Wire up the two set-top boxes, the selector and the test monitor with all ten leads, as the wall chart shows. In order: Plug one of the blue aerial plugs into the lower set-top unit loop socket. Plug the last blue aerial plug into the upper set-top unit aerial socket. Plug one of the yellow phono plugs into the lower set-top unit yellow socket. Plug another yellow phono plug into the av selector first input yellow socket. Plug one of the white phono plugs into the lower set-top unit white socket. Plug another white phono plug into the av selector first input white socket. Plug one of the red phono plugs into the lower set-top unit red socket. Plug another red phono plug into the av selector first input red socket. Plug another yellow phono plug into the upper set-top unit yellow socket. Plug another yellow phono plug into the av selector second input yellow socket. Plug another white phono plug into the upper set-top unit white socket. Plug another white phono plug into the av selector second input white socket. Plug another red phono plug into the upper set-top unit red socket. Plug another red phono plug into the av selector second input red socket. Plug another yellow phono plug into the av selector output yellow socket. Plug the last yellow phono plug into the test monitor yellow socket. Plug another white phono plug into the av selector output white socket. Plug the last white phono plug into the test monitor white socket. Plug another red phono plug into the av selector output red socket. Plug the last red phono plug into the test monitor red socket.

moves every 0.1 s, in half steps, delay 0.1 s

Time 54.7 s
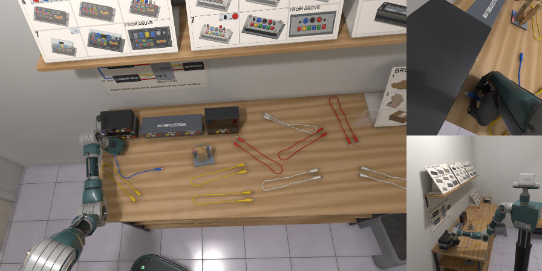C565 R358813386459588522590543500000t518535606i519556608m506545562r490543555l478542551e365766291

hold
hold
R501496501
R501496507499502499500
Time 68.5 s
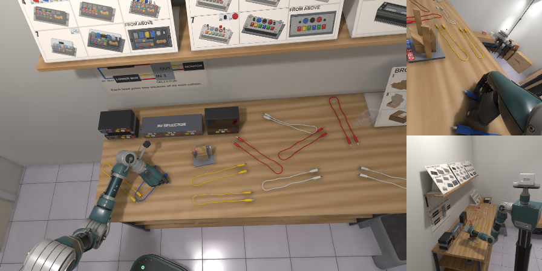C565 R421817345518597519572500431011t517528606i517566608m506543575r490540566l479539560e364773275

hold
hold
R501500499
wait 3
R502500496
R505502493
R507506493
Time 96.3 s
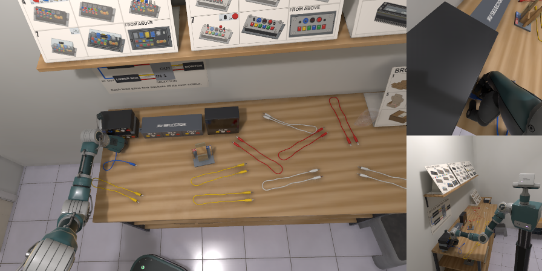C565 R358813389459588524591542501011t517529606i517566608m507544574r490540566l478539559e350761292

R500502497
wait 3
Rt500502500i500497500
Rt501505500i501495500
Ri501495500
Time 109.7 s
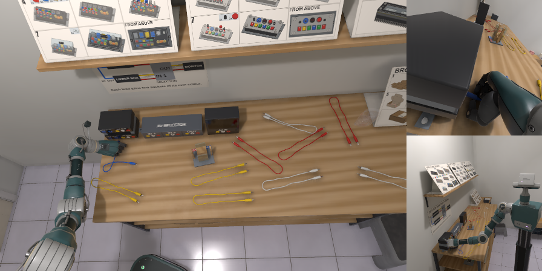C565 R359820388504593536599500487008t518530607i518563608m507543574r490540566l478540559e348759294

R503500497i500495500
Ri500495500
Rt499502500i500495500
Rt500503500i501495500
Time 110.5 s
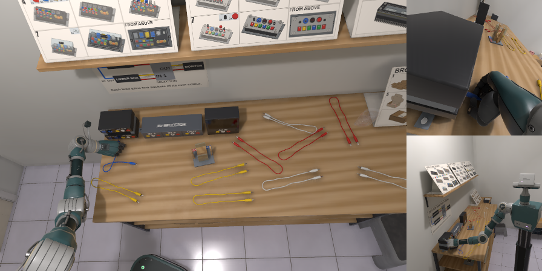C565 R359820388504593536599500487000t518535605i519555607m507544572r490540564l479540557e348760293

R498488477t501510496i502490495m500500497r500500497
R497476473t500505499i501494498m500500497r500500497l501501498
R497458473500496500500t500505498m500500497l500500498
R501442477503490500500m500500497r500501497l500500498
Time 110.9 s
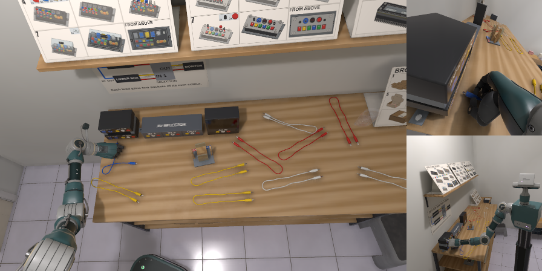C565 R359816383504593536599500488000t518535606i519556608m507544568r490540561l479541555e347763287

R503430473508472500500m500500497l500500498
R505424466513456502500t501507497i502493496m500500497r500501497l500501498
R506424462517446504500t501508496i502492495m500500497l500501498
R508426464518442505500t501509495i502491494m500501498r500501498
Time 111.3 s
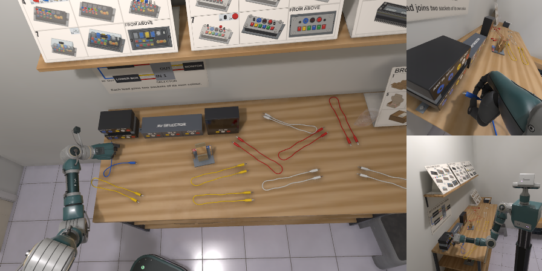C565 R359800377492590543599501516000t518534606i520555608m507544564r490541557l478541552e351771270

R508428464517440507500t501510495i501490494
R507426466517440507500t502511494i501489493m500501499r500501499l500500499e577528448
R509422468516440509500t502512494r500501499e586522464
R509418468515440514500e592516479
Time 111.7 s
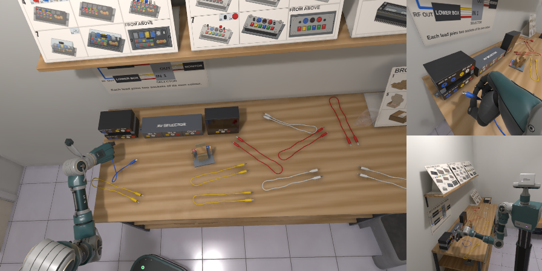C565 R359784370469584545582500557000t518535606i519555607m507545563r490543556l478542551e365777258

R507412469513442515500e594508497
R506410471512442516500e597500515
R506404473510440518500
R507400475509440519500
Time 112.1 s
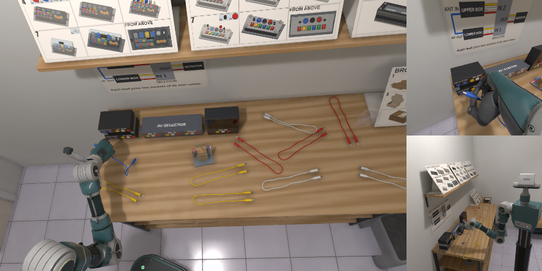C565 R359764364444576533551500586000t518535606i519555607m507545563r490543556l478542551e385777260

R507394478506440519500
R505388479505440520500
R504384478503440521500
R504384480500442521500
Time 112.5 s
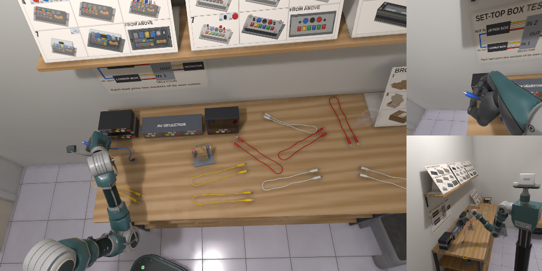C565 R359742358426567507510500600000t518535606i519555607m507545563r490543556l478542551e399772274

R504394483498448518500
R504410486498456515500e538448579
R502432490497466511500e545454553
R502454490498478507500e532466536
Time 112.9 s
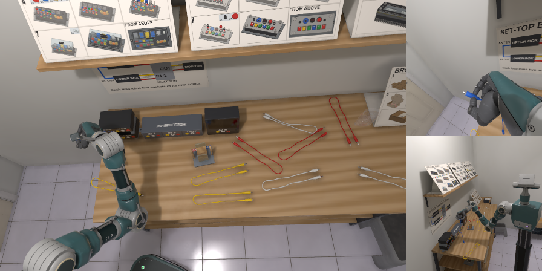C565 R358723354422559481477501597000t518535606i519555607m507545563r490543556l478542551e407762290

R500476494498490504500t501510495i502491495e512484519
Rt501506497i501494497
R499498499t501505498i501495498
hold
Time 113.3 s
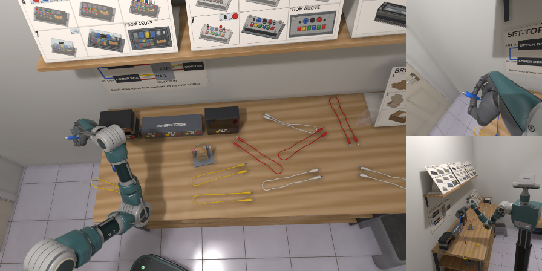C565 R359720353422558477473501596001t518534606i519555608m507545563r490543556l478542551e409760292

hold
B500499500
B499492500
B497483500
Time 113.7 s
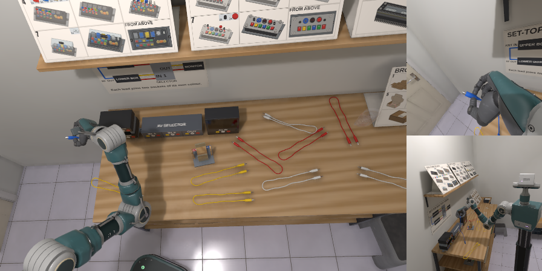C565 R359720353422558477473501596001t518534606i520556608m507545563r490543556l478542551e409760293

B496477500
B497479500
B499488500
hold
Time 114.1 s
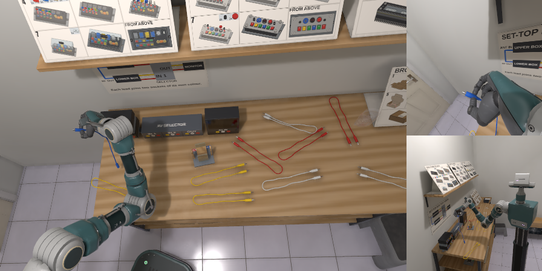C565 R364721363421557477473501596001t518534606i520556608m507545563r490543556l478542551e414760301

hold
hold
hold
hold
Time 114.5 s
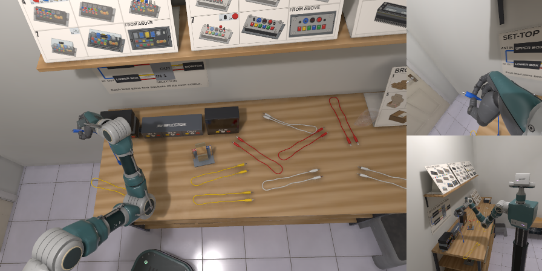C565 R363720360422558477473501596001t518534606i520556608m507545563r490543556l478542551e413760300

hold
hold
hold
hold
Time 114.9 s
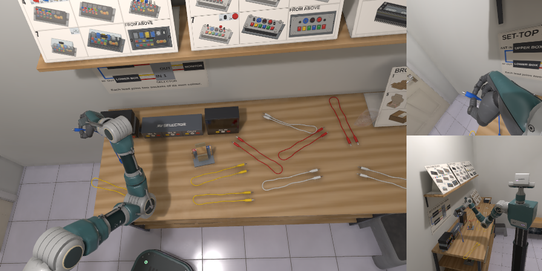C565 R363720361421558477473501596001t518534606i520556608m507545563r490543556l478542551e413760300

hold
R503500497
R522504491499506499500
R548508484499510496500e534500472
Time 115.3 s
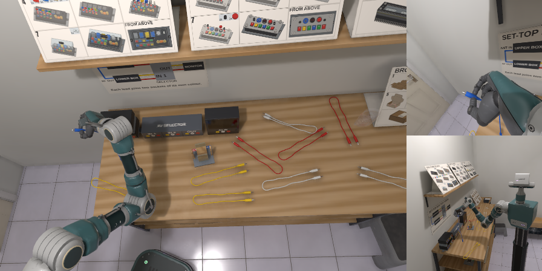C565 R365720360421558478474501597001t518534606i520556608m507545563r490543556l478542551e414760299

R578514476499516493500e555500453
R601518471498522491500e569498436
R611520468495524491500e568496429
R611520468495524491500t502505498e556494428
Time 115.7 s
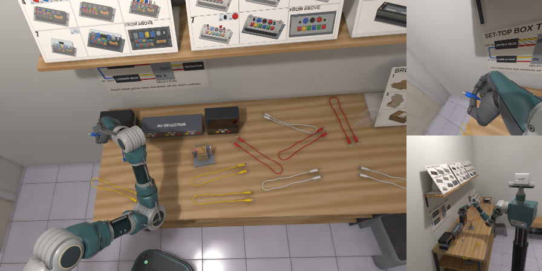C565 R384724356422562489489505599001t518534606i520556608m507545563r490543556l478542551e427760286

R606522469495524491500t502506497i500493496e557488422
R602522470495524491500t502508496i501492495e551486425
R601524471495524491500t501507497i501494497
R594532473493522493500t501506497i501495497
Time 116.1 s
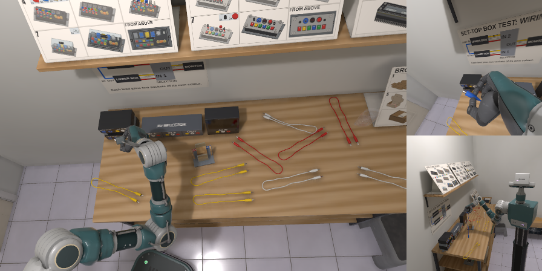C565 R407729350425566500507508599001t519534606i520555608m507545563r490543556l478542551e436758271

R568554480493522493500t501507496i501493496
R539578487493520493500t501506497i501494497
R506590495495516494500i500495497e450540462
R484592501495514494500t501505498e438544473
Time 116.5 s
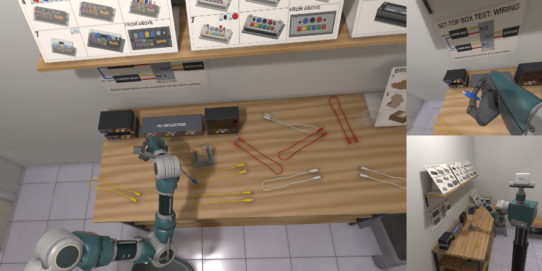C565 R418744347429570508522512597001t519534606i519555608m507545563r490543556l478542551e431763259

R474592504496512496500t501506497i501494496e439538471
R473590506496512496500t501508497i502493496e447530467
R470588505495514494500t501509495i502492495e445528469
R461586505492518494500t501510495i501490494e439528471
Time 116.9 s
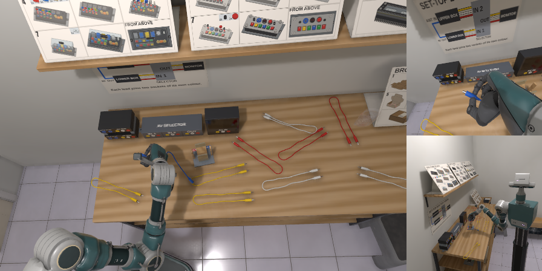C565 R413763349432572512532514594001t520535606i520555608m507545563r490543556l478542551e419770253

R446580508490526492500t501511494i501489493e428528476
R431570510486534491500t501512494e423526483
R416558511482542489500e441518488
R409546512479548489500e465510497
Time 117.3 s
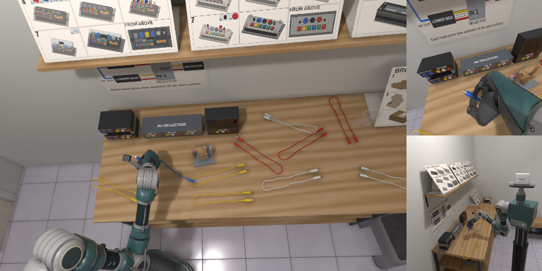C565 R400779352439577520553521582000t519535606i519555608m507545563r490543556l478542551e404775248

R407540513478550490500e478506514
R407540513478550493500e480506534
R407540513478548496500e458512549
R407538513479548497500e423514552
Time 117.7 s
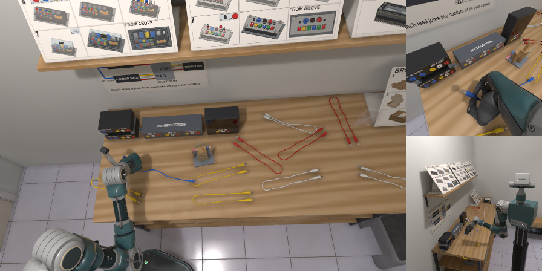C565 R381788355450582527579530554000t519535606i519555608m507545563r490543556l478542551e398777254

R409536515482546500500e398512551
R413536517481544503500e395504548
R427546520481540503500t500507497i501492496e410496546
R446552527483536505500t500506497i501493496e427490544
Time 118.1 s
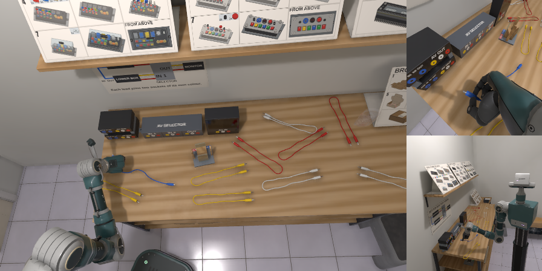C565 R363797360457585531590538521000t519535606i519555608m507545563r490543556l478542551e377778263

R469552528488528505500t500504498i501495497e450492537
R486544526493522504500t500506497i501494496
R498532518496514504500t501507497i502493496
R501522513497508503500t501509496i502491495
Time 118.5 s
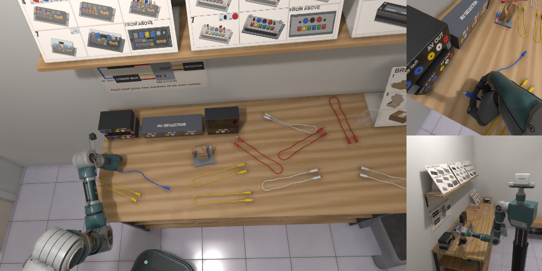C565 R359807366460586532591542503001t519535606i519555608m507545563r490543556l478542551e369776270

Rt501505498i501495497
hold
R501498499
hold
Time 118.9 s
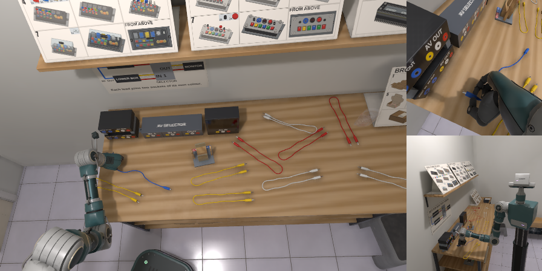C565 R359809367460586532591542501001t519534606i519555608m507545563r490543556l478542551e369776271

R501500501
R499504514
R498508531
R497514548499498501500
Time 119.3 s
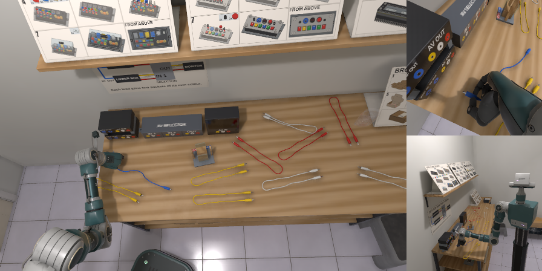C565 R359810370460586532591542501001t519534606i519555608m507545563r490543556l478542551e368776274

R497516556
R498512555t500505498
R499508547t500506497i501494496
R500504533t500507497i501493496
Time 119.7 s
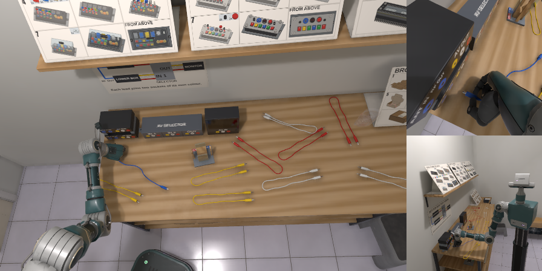C565 R358813382459586531590543502001t519534606i519555608m507545563r490543556l478542551e367772284

R502500520t501506497i501494497
R502498509t501504498i501495498
R501498501
hold
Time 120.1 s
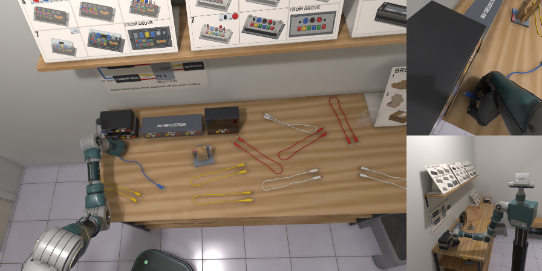C565 R358813385459586531590543502001t519534606i519556608m507545563r490543556l478542551e367771287

hold
R500498500499500499500
R500498506497502497500
R500498508
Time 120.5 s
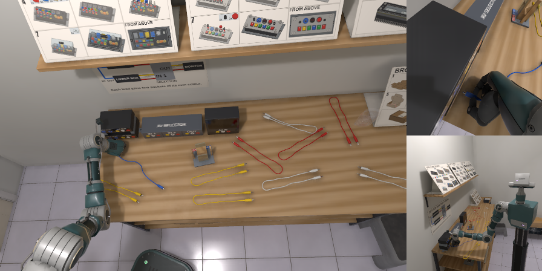C565 R358813386460586530591542501001t519534606i519556608m507545563r490543556l478542551e367771289

R501498510
R501498507
R501498507
R501496507
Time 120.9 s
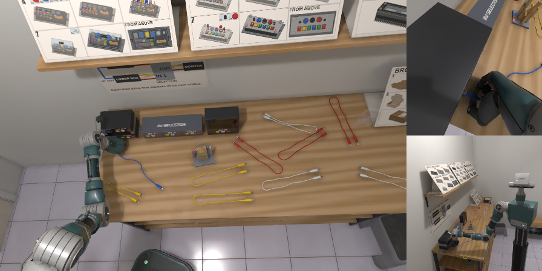C565 R358814388460587530591542501001t519534606i519556608m507545563r490543556l478542551e366770291

R501496507i501495497
Rt501506498i501494496
R501498504t501507497i501492495
Rt502508496i502492495
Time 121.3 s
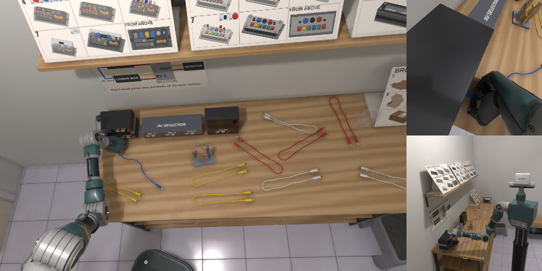C565 R358813389460587530591542500001t518535606i519555608m507545563r490543556l478542551e366769292

Rt502509496i502491495
Rt502512494i502488492
R500496506t503519489i504482487m500500501l501500501
R497496508t503520488i503480485
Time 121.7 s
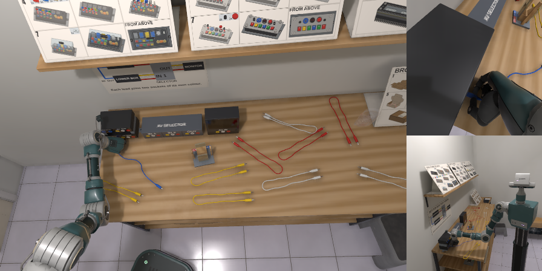C565 R358814389460587530591542500000t518535606i521556608m507545563r490543556l478542551e366769292

R496494514t504521487i503479484
R501496516i504479485m500500499
R500494518
R500494518
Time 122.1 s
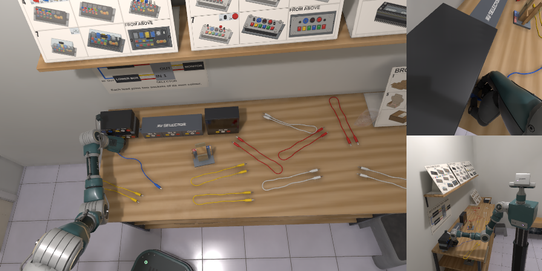C565 R357814391460587530591542500000t517535606i519555608m507545563r490543556l478542551e366768294

R499494514
Rt503521487l500500499
hold
hold
R500496500t503516491i503484489
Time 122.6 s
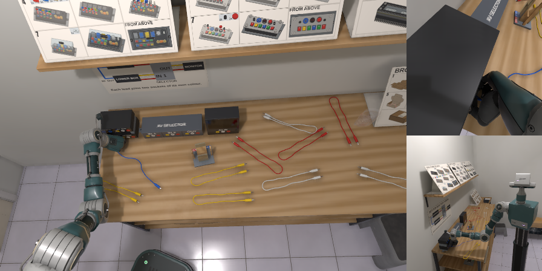C565 R357814391460587530591542500000t516536606i519555608m507545562r490543556l478542551e366768294

R499498490500498500500t501506497i501494497
R501498489499498499500t500499500i500501500
Rt500499500
R499500493t500498500i500502500
